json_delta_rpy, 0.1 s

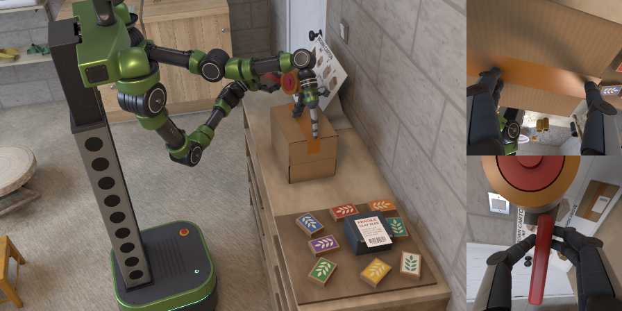R 687 119 190, 99 -9 -14, -16 -29 -94, 17, tips 0 -18 145, 12 19 147, -12 14 145. L 642 -261 207, -11 1 -99, 3 -100 -1, 126, tips 0 75 146, 12 -75 146, -12 -74 147. Base. Camera 25 -1567 1193, 19 77 -61, 95 -30 -8

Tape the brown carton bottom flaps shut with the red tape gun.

{"right": {"position": {"x": -1.3, "y": 3.5, "z": -0.7}, "rotation": {"roll": -0.2, "pitch": -1.6, "yaw": -2.0}, "grip": 0.01}, "left": {"grip": 0.93}}
